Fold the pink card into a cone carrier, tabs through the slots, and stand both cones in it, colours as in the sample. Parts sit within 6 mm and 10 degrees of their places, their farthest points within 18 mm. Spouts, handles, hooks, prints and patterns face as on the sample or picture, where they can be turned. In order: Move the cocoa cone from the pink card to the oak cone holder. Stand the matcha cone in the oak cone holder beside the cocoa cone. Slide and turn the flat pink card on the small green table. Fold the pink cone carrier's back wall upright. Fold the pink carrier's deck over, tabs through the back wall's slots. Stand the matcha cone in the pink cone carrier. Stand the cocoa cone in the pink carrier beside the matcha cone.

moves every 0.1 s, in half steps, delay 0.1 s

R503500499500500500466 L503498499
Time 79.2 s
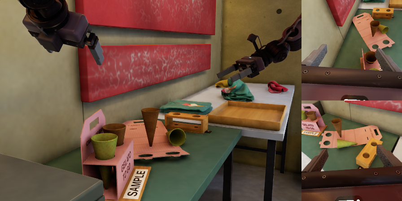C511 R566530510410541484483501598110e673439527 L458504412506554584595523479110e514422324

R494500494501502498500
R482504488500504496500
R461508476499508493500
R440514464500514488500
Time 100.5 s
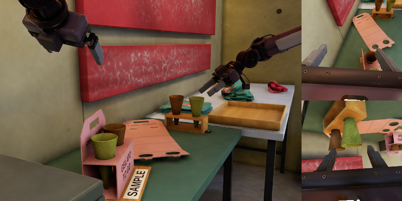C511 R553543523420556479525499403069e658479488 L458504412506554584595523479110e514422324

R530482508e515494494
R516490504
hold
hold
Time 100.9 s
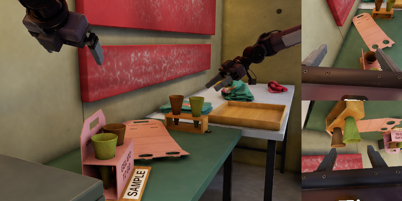C511 R557541524420556479525499403069e660479487 L458504412506554584595523479110e514422324

hold
B499499501
B495495509
B488486525
B480476542
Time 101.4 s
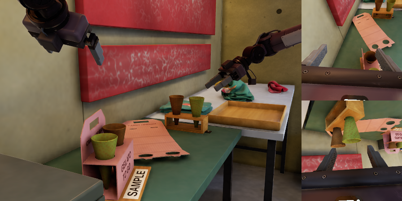C511 R556541523421556477527498404069e661478489 L459505410505554584595522480110e521421322

B474468555
B471464562
B470463564
B471465560
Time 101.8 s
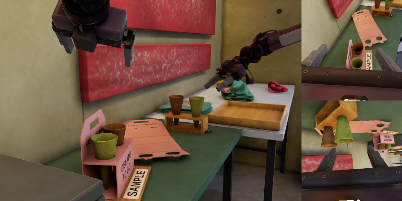C511 R558541518425556464543499410069e666478504 L482504390490554584597523497110e558421314

B476471551
B483479537
B491489520
hold
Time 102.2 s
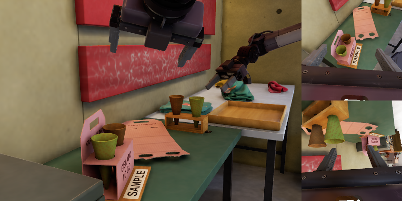C511 R558541515431556454554499416069e667479513 L500504378479554582597523510110e580422312

hold
hold
hold
hold
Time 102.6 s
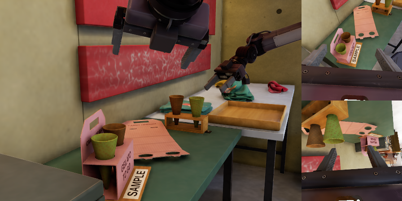C511 R557541514432556454555498416069e667479513 L499505377478554582597522511110e582422312

hold
hold
hold
hold
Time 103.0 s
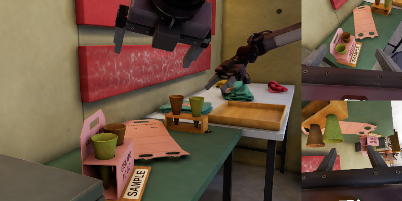C511 R558541514431556454555499416069e667479513 L501504377478554581597523511110e582422312

hold
R490496497507496504497 L504502514498500499460
R474494493515488506496 L506508531497498498460
R450490488528480511500 L507516554496498495460
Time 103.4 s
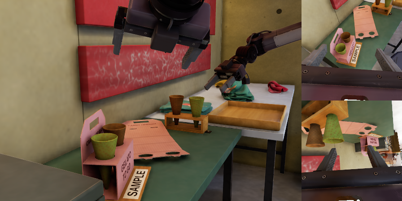C511 R556541513432557454557502418069e666479514 L501505379478555581597522511110e582423313

R428486485539472517500 L507524575495498493500
R412484481544466520497 L505530590495496493460
R404482479548464520500 L505534599493494492469
R401480477552464522497 L508534601491496491500
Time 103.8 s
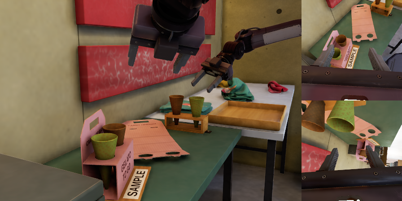C511 R542538510434561456570528434062e657480519 L501510393479558579598518512070e578428315

R403480476552464522500 L509532599493496492500
R403480476552464522497e414498511 L509534599493496492500
R405480477550464521500e409494507 L509534599491496491500
R403480478550462521497 L507534598491496491500
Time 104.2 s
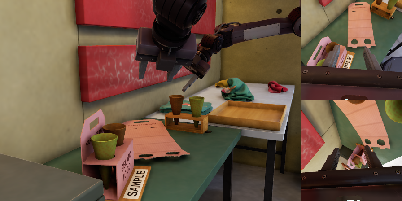C511 R519534505435566463576559473056e639480523 L502518415481563575598512515053e571439323

R403478478550462521500 L507534598493496492500
R409480479547466522497 L507534598493496492500
R421482481542470519500 L508532596493494492500
R443484487532478513497 L509530590493494492500
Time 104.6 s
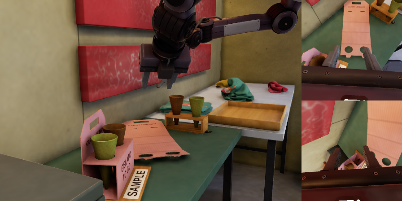C511 R495530499433568470565573523050e616475524 L503527439484569570598505517053e561452340

R466488490520486509500 L508526580493496492500
R487494495509494505497 L508518559
L506510538497500498500
R503498499500500500497 L503504515
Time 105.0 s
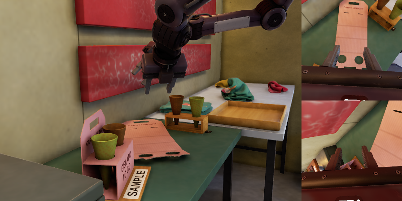C511 R488529498432569473558572538044e611473524 L504533455486573567598500520053e557456352

R503498499
R503498499500500500497
hold
R503498499499500502497
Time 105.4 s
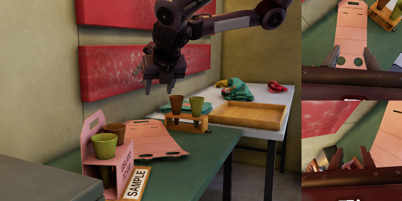C511 R488529498433569473558572539038e611473524 L504533456486573567598500520053e556456352

hold
R502498501500500500497 L504496500
hold
R503498499500500500497
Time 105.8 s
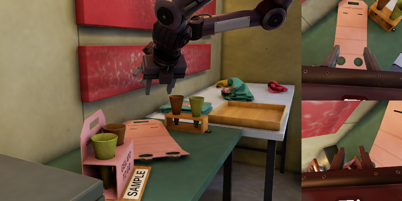C511 R488529498432568473557572538032e611473524 L505533456486573567598500520053e556456352

L503498499
R503498499500500500497
hold
R503500499 L503502499
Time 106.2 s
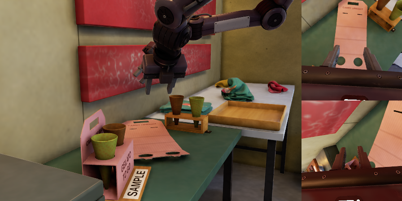C511 R488529498432568473558572538026e611473524 L505533456486573567598500520053e556456352

R503510499e494514494 L503510499e497512505
R503522499e496528495 L504524500e497526505
R503536499e495538497 L503536499e497538505
R502544501e493540496 L500544500e498544508
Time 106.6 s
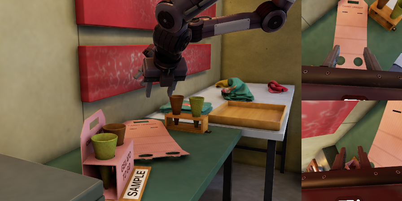C511 R488532498432568473557572538026e611478524 L505537456486573567598500520053e556461352

R503552499e493540496 L502550501e500546509
R503546499e493540496 L503546499e498544508
R503538499e495540497 L503540499e498542503
R503536499e494540499 L501536498500498500500e498540503
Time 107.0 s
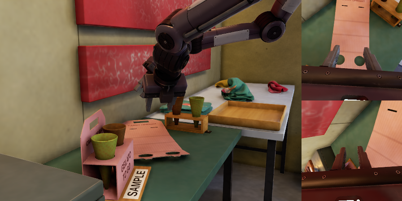C511 R488542498432568473558572539026e611485523 L505547456487573567598500520053e557469353

R502542501e494540499 L503540499e497542505
R502542501e494540499 L503542499e497542505
R503538499e495540497 L502538501e497542505
R502538501e495540497 L500538500e499542506
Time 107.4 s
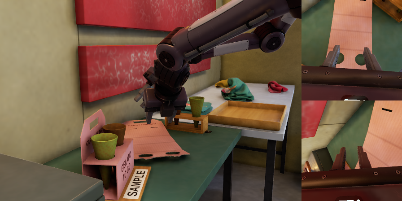C511 R488553497432568473558572538026e611497523 L505557456486573566598500520053e556480353

R503538499e494540499 L503540499e499542506
R503538499e494540499 L503540499e497542505
R502538501e494540499 L503538499e497542505
R502534501e496540500 L503532499e498540503
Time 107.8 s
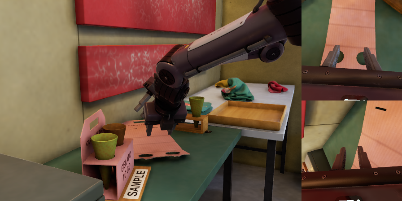C511 R488562498432568473558572539026e611506523 L505566456486573567598500520053e556489353

R503522499e496534500 L503522499e497534501
R503508499e496518500 L503510499
hold
hold
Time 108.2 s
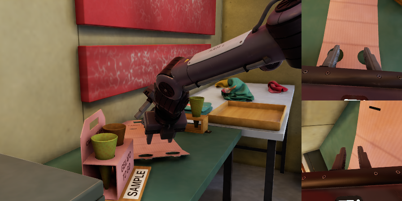C511 R488566498432568473557572538026e611511524 L505570456486573567598500520053e556494352

hold
hold
L500510500
L500522500
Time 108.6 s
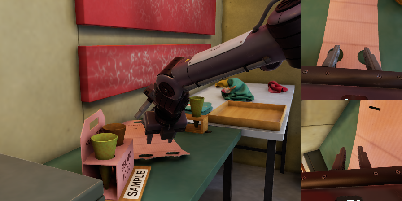C511 R488566498432568473558572538026e611511524 L505571456486573566598500520053e556494352

R503500499 L502534501
L501540498
L501534498502500501500
L502524501
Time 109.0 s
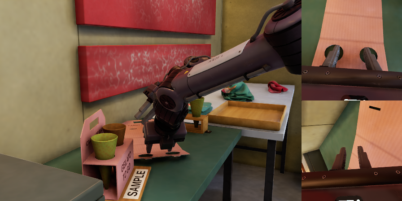C511 R488566498432568473558572538026e611511524 L505579456486573567598500520053e557497355

hold
L503502499
hold
L503498499500500500484
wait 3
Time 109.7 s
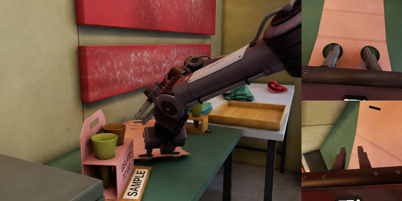C511 R488566498432568473558572538026e611511524 L505581456486573567598500520053e557497356

hold
hold
L501500498
L501500498500500500495
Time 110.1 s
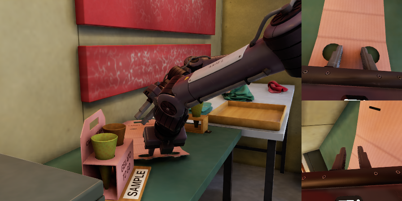C511 R488566498432568473558572538026e611511524 L504581456486573567598500520041e557497356

L508500498500496500500
L518498492500490500500
L530500487500484500500
L535500483500478500500
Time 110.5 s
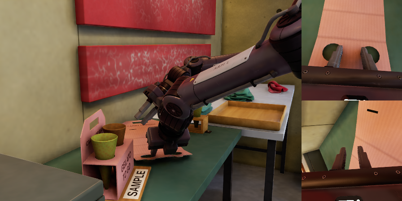C511 R488566498432568473558572538026e611511524 L508581455481573566596500527041e560498352

L540500481498474499500
L541500479498474499500
L540500481500474500500
L540500481500474500500
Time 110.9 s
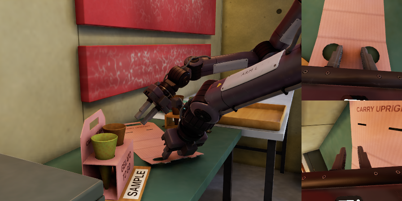C511 R488566498432568473558572538026e611511524 L515581451470573562590500543041e566500346

L540500481500474500500
L540500481500474500500
L540498481500474500500
L541498479500474500500
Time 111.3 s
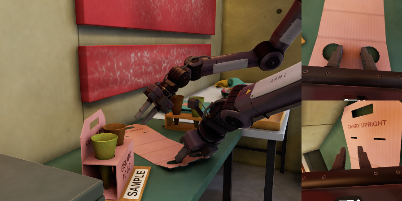C511 R488566498432568473558572538026e611511524 L524581447459573555580500560041e573501340

L542498482500472500500
L543500480500472500500
L541500479500474500500
L541498479500474500500
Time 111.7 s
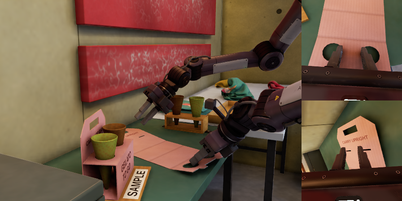C511 R488566498432568473558572538026e611511524 L533581442448573545565500576041e580503338

L538498480500476500500
L534500485500480500500
L524500490499486502500
hold
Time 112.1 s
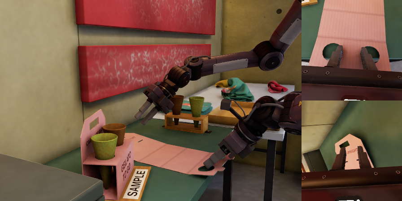C511 R488566498432568473558572538026e611511523 L541581438441573535551500586041e585506338

hold
hold
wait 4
L500498500500500500515
hold
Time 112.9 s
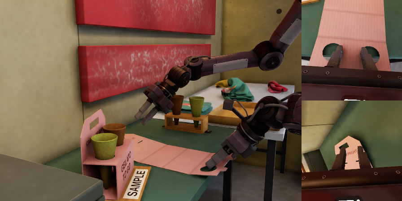C511 R488566498432568473558572538026e611511523 L541581438441573535551500586041e585507338

hold
hold
hold
hold
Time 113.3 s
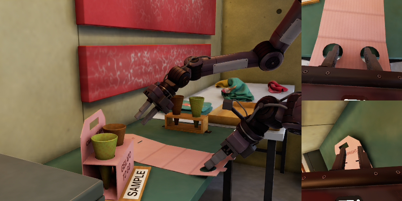C511 R488566498432568473558572538026e611511524 L541580438441573535551500586056e585507338

L503494499
L505482498
L492476507500502500540
L466478520502506501540
L442484534502510501540
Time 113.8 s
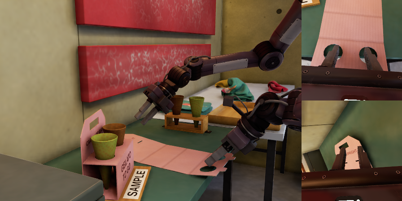C511 R488566498432568473558572539026e611511524 L539577439441573535552500586056e584506338

L427490544501512503540
R500506500 L423492548501512503537
R498520499 L423494548502514501500
R496536495 L424496547502514501500
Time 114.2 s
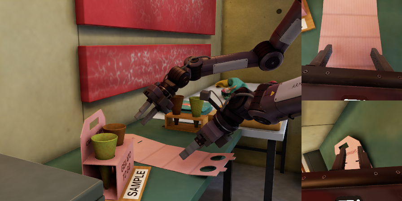C511 R488568498432569473558572538026e610511523 L523575449444572541559500581101e577507345

R491550495501502503500 L427498544502512501500
R488548493 L448508533502508501500
R483532490 L476524514502504501500
R481510489502498501500 L499532502
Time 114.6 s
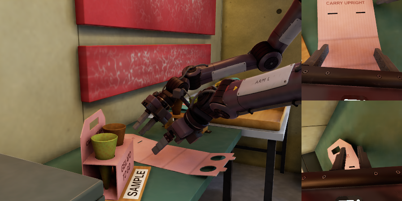C511 R485578496432568473557573538026e606511518 L509577457447571546565500576102e572508353

R487496490505494503500 L504528497
R492490489508486507500 L503518499
R499482493513478510500 L501512498
R504478493516474511500
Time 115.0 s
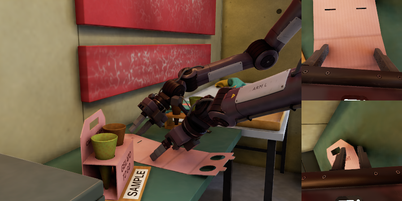C511 R482577494432567471551572546026e603509519 L509580458446570547565500576102e572509355

R507474492517472514500
R509474491516470516500
R510476490516472513500
R510478490516472513500
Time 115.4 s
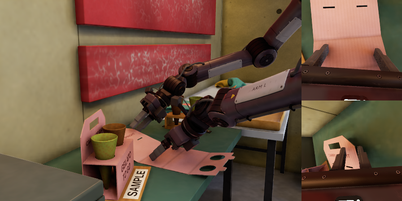C511 R483573493431564466534570563026e604507523 L508580458446570547565500576102e572509355

R511478488517472514497
R513478489516472516500
R515476490516472516500
R515478490517472514500
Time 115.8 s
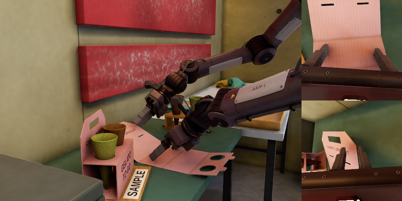C511 R486568491432562459512564576026e605505528 L508580458446570547565500576102e572509355

R515478490517472514500
R517480489516470513500
R519482490516470513500
R520480488517472514500
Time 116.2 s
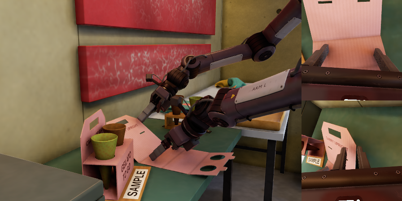C511 R489564489435560453488553584023e606502532 L508580458446570547565500576102e572509355

R522480489518472512500
R524482490518472512500 L506512494
R525482489516470511500
R526484487516470511500
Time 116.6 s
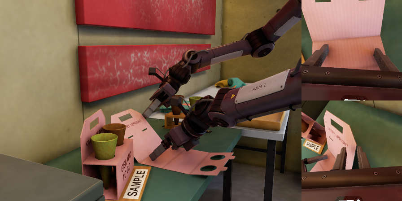C511 R493560487440561448465539585023e607499537 L508580458446570547565500576102e572509354

R526484487517470510500
R528484486517470510500
R531484485517470510500
R532486484516470509500
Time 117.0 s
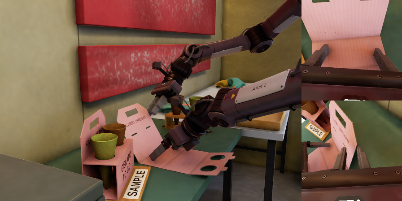C511 R500556485448564443441522578023e607494542 L508580458446570547565500576102e572509354

R533488482517468507500e494486506
R532490479517468507500
R532492472515468506500
R520498463512472507500
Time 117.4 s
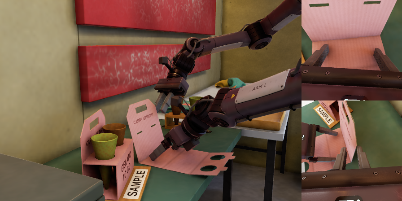C511 R506554481457568440425510566023e607491543 L508580458446570547565500576102e572509354

R500504450510480508500
R487508449506486506500
R484508459504492505500
R489506475503496504500
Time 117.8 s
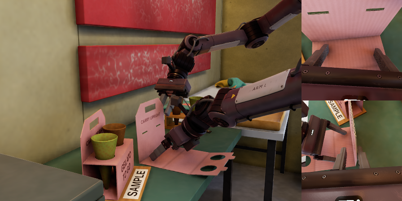C511 R507555471464571439415501552023e600491539 L508580458446570547565500576102e572509354

R494500490
hold
hold
R503500499500500500477
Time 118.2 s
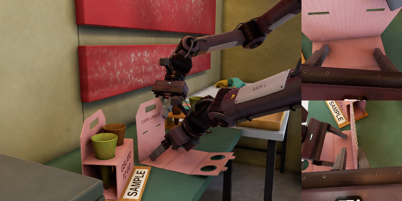C511 R506555469464570439414500551023e599491538 L508580458446570547565500576102e572509354

hold
hold
hold
hold
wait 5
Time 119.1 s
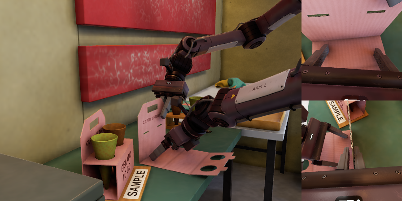C511 R506555469464570439414500551003e599491538 L508580458446570547565500576102e572509354

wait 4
R499500497
hold
hold
L505498496
R500500500 L508482493497500496470e505500491
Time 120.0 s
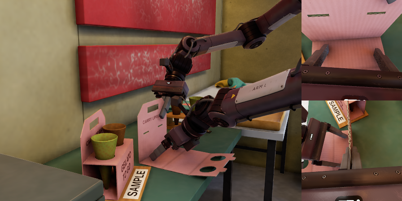C511 R506555469464570439414500551001e599491538 L509580457446570547565500576102e572509354

R499498513500504500500 L527466485496500495500
R500498532500508500500 L555464476494500494500
R502498554502512501500 L580476464493498492500
R500498569502514501500 L592490458492496489500
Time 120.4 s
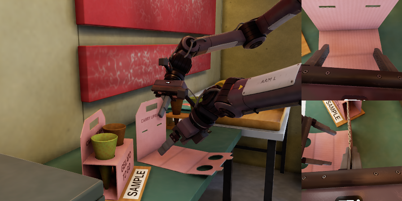C511 R505555475461571441417501556001e602490541 L519574452449574543565500576085e575507346

R498498561500514500500 L596496455491496488500
R497500542500510500500 L594498454490498490500
R500504521 L592500455490498490500
L584498460491498488500
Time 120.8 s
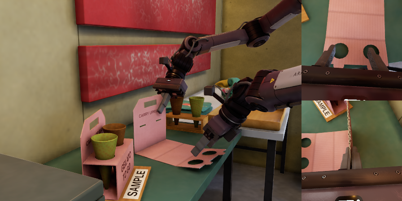C511 R505555485457570444421501561001e605489544 L540574442455581537563500578072e581503337

R503504499 L564498472493498492500
L540500481496498495500
L521500491
hold
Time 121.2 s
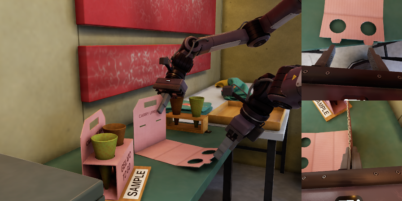C511 R505555485457570444421501561001e605489544 L550573438458585533562500578072e583501333

hold
hold
L500512500498500499500
L499524502499500497500
L496532503497500496500e507516516
